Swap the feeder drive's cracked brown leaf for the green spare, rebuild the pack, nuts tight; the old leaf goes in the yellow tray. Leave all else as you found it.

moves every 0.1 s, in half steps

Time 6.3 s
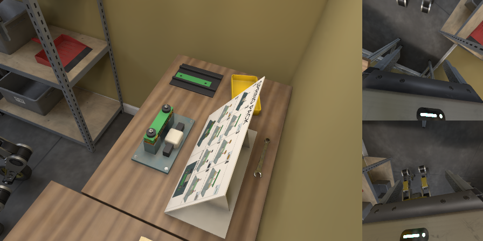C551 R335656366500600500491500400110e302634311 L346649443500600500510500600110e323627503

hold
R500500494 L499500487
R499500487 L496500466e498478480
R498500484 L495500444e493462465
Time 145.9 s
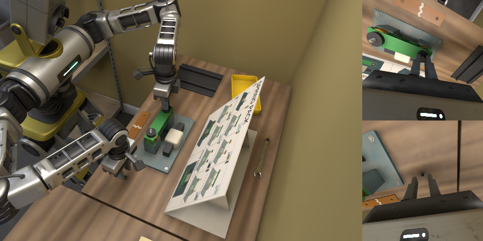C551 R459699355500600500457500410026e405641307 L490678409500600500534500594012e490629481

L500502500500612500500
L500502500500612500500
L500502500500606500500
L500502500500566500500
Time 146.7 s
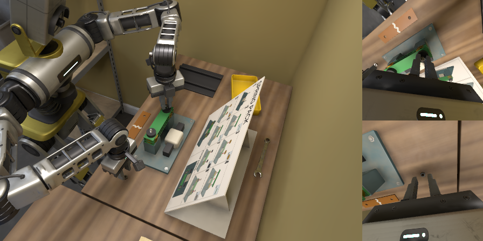C551 R459699355500600500457500410026e405641307 L490678409500600500592500539012e490632481

L500502500500500500509
L500500500
hold
L500500500500492500500
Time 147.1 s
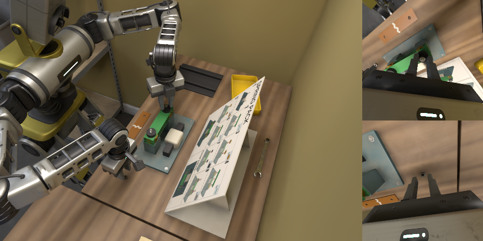C551 R459699355500600500457500410026e405641307 L490678409500600500592500539021e491632481

L500500500500452500500e497488501
L500500500500408500500
L500498500500388500500
L500500500500384500500
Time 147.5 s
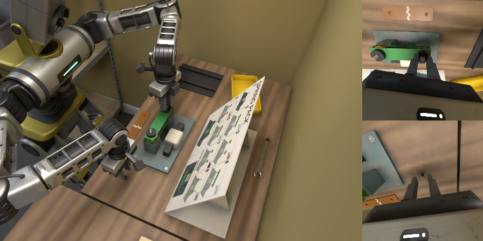C551 R459699355500600500457500410026e405640307 L490678409500600500548500588021e490630481

L500500500500384500500e496482500
L500500500500384500500
L500500500500384500500
L501500498498384499500e494482500
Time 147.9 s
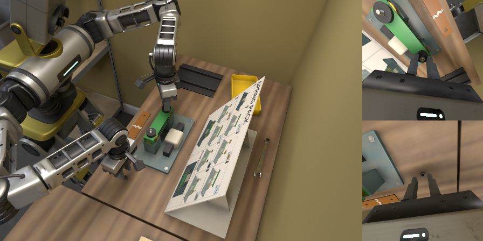C551 R459699355500600500457500410026e405640307 L490678409500600500463500593021e489627481

L500500500500384500500
L500498500500384500500
L500500500500384500500
L500500500498384499500e491476501
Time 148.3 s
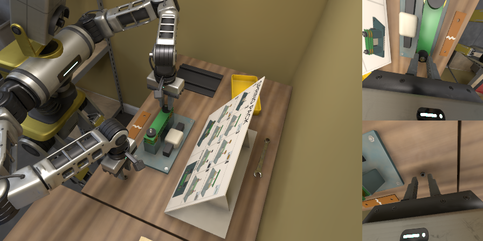C551 R459699355500600500457500410026e405641307 L490678409500600500405500532021e488623481

L500500500498384499500
L500498500500384500500
L500500500500384500500
L500500500500384500500e490476498
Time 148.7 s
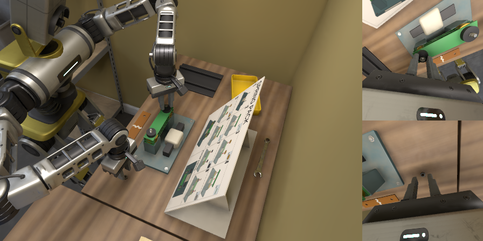C551 R459699355500600500457500410026e405641307 L490678409500600500415500448021e486618481

L500500500500384500500
L500500500500384500500
L500500500500384500500
L500500500500384500500e484472496
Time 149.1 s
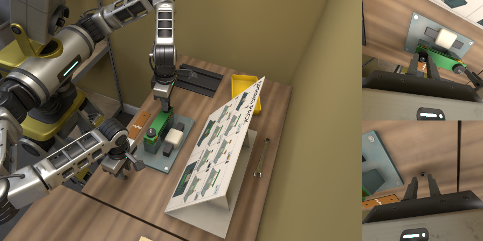C551 R459699355500600500457500410026e405640307 L490678409500600500485500401021e484614480

L500498500500384500500
L500498500500384500500
L500500500500384500500
L500500500500392500500
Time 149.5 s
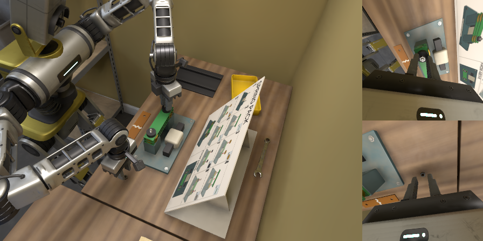C551 R459699355500600500457500410026e405640307 L490678409500600500566500425021e480608479

L500500500500432500500
L500500500500476500479
L500500500500496500500
L500500500
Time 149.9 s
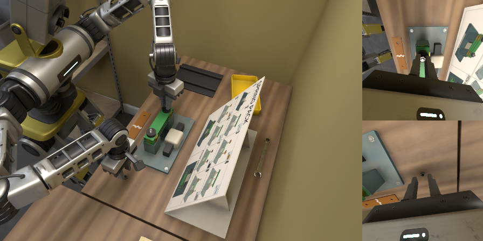C551 R459699355500600500457500410026e405640307 L490678409500600500580500440012e479606478

hold
L500500500500508500500
L500500500500550500500e504506502
L500500500500592500500
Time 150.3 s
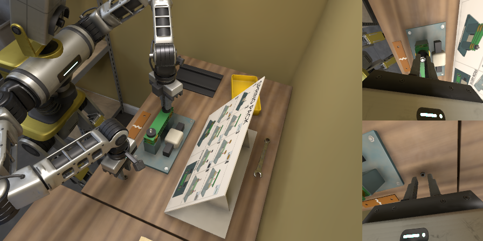C551 R459699355500600500457500410026e405641307 L490678409500600500562500422012e479606478

L500500500500612500500
L500500500500616500500
L500500500500616500500
L500500500500616500500
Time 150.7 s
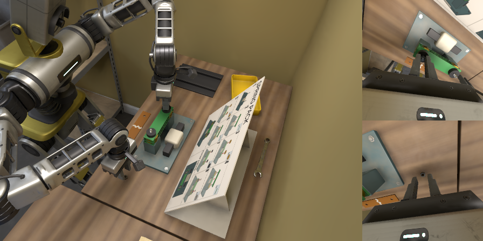C551 R459699355500600500457500410026e405641307 L490678409500600500481500402012e483612480

L500500500500616500500e511520505
L500500500500616500500
L500500500500616500500
L500500500500616500500
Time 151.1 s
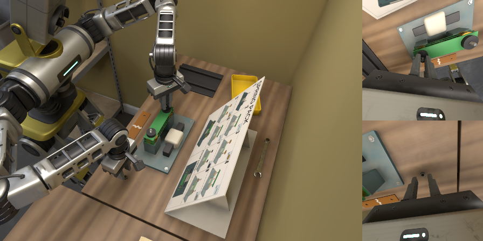C551 R459699355500600500457500410026e405640307 L490678409500600500412500452012e486617481

L500500500500616500500
L500500500500616500500e506516500
L500500500500616500500
L500500500500616500500
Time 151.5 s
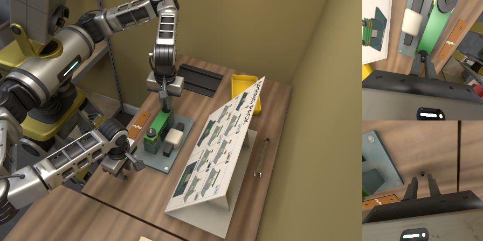C551 R459699355500600500457500410026e405641307 L490678409500600500407500536012e487622481

L500500500500616500500
L500500500500616500500
L500500500500616500500e504514500
L500500500500616500500
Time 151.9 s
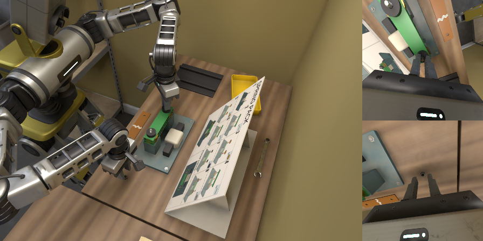C551 R459699355500600500457500410026e405641307 L490678409500600500468500595012e489626481

L500500500500616500500
L500500500500616500500
L500500500500616500500e503512497
L500500500500616500500
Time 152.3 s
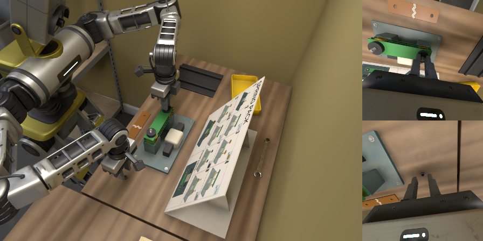C551 R459699355500600500457500410026e405640307 L490678409500600500542500591012e490630481

L500500500500616500500
L500500500500608500500
L500500500500568500500
L500500500500524500500
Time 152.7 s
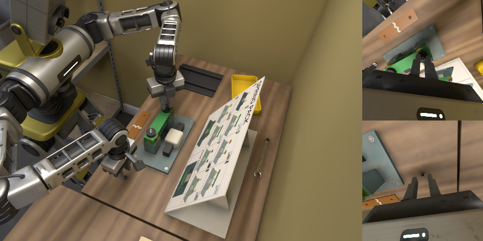C551 R459699355500600500457500410026e405640307 L490678409500600500592500539012e491633481

hold
hold
L500500500500500500514
L500500500500500500509
hold
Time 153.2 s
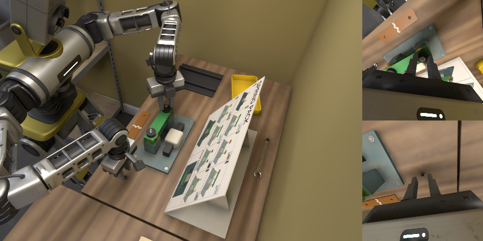C551 R459699355500600500457500410026e405641307 L490678409500600500592500539021e491633481

hold
L500500500500474500500e497490501
L500500500500428500500
L500500500500396500500
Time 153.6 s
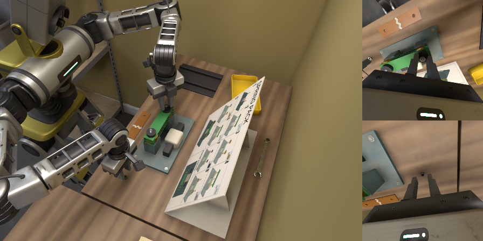C551 R459699355500600500457500410026e405641307 L490678409500600500580500560021e490631481

L500500500500386500500
L500500500500384500500e496482500
L500500500500384500500
L500500500500384500500
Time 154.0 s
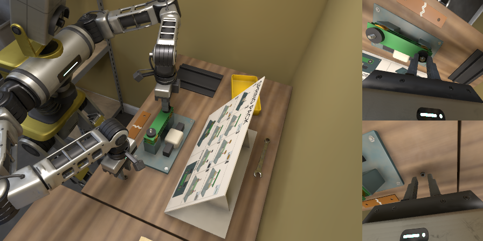C551 R459699355500600500457500410026e405641307 L490678409500600500506500600021e489628481

L500500500500384500500
L500500500500384500500e494480500
L500500500500384500500
L500498500498382499500
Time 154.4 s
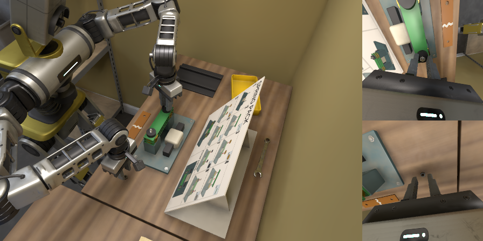C551 R459699355500600500457500410026e405641307 L490678409500600500427500569021e488624481

L500500500500382500500
L500500500500384500500e492478499
L500500500500384500500
L500498500500384500500
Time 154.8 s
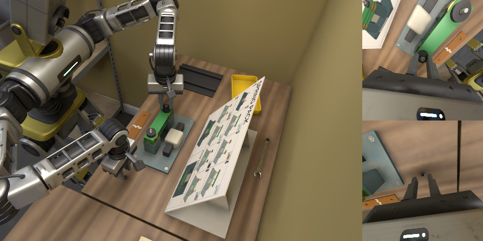C551 R459699355500600500457500410026e405641307 L490678409500600500401500488021e487620481

L500500500500384500500
L500500500500384500500e488474497
L500500500500384500500
L500500500500384500500
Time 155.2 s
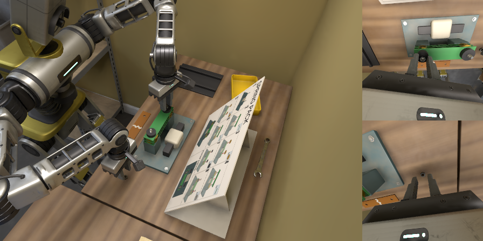C551 R459699355500600500457500410026e405641307 L490678409500600500445500416021e484615480

L500500500500384500500
L500500500500384500500
L500500500500384500500e483470493
L500500500500384500500
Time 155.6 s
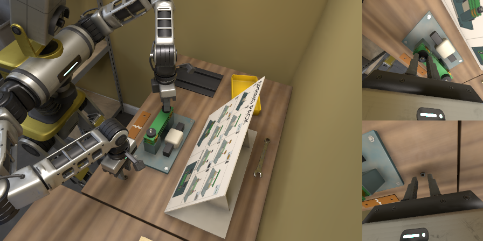C551 R459699355500600500457500410026e405641307 L490678409500600500529500404021e482610480

L500498500500384500500
L500500500500410500500
L500500500500458500500
L500500500500490500479
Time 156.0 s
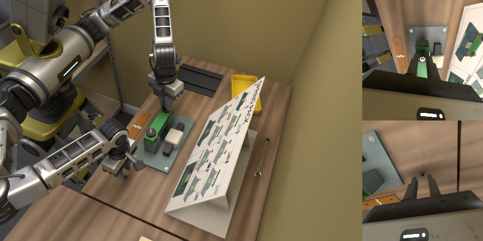C551 R459699355500600500457500410026e405641307 L490678409500600500580500439021e479606478

hold
L500500500
hold
L500500500500526500500
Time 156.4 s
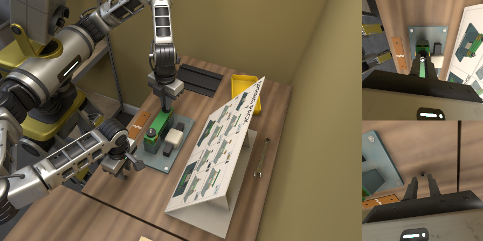C551 R459699355500600500457500410026e405641307 L490678409500600500580500440012e479606478

L500500500500572500500
L500500500500604500500
L500500500500616500500
L500500500500616500500e513522505
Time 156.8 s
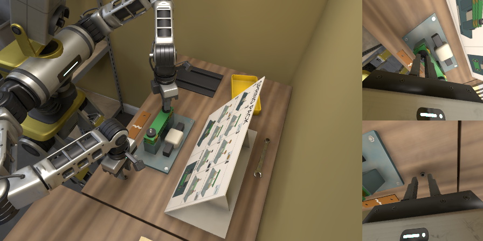C551 R459699355500600500457500410026e405641307 L490678409500600500535500406012e482611480

L500500500500616500500
L500500500500616500500
L500500500500616500500
L500500500500616500500
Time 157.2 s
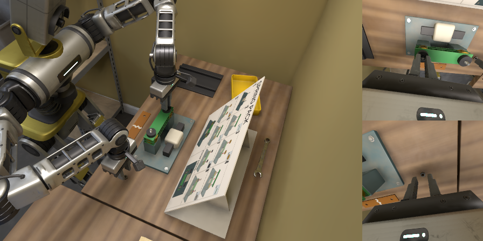C551 R459699355500600500457500410026e405640307 L490678409500600500441500419012e485616480

L500500500500616500500e507518503
L500500500500616500500
L500500500500616500500
L500500500500616500500
